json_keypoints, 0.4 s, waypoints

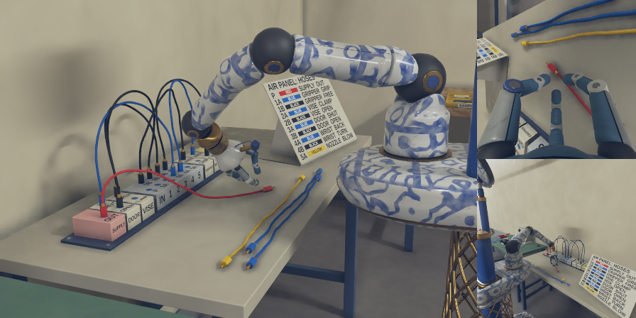R 482 -130 62, -42 -57 -71, 43 57 -71, 24, tips 0 -20 146, 17 10 147, -17 10 146. Base. Camera 110 1279 530, 27 -92 -27, -96 -27 -3
{"arm": {"points": [533.0, -62.1, 146.7, 473.2, -142.5, 77.1, 491.8, -117.7, 46.2], "thumb": [0.0, -19.8, 146.5], "index": [17.2, 10.3, 146.9], "middle": [-17.4, 9.7, 146.4]}, "base": [0.0, 0.0, 0.000]}

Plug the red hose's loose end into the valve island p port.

{"arm": {"points": [506.9, -113.8, 116.1, 447.3, -194.7, 47.0, 465.5, -169.7, 15.9], "index": [17.1, 10.3, 147.0], "middle": [-17.3, 10.4, 146.2]}}
